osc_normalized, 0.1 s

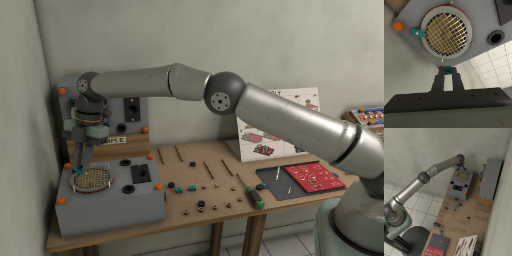R 779 54 208, 7 31 -95, -99 -6 -9, 15. Base. Camera 295 597 670, 26 -85 -45, -95 -31 4

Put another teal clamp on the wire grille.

[0.035, 0.028, -0.042, 0.029, 0.019, -0.093, 1.00, 0.000, 0.000, 0.000]
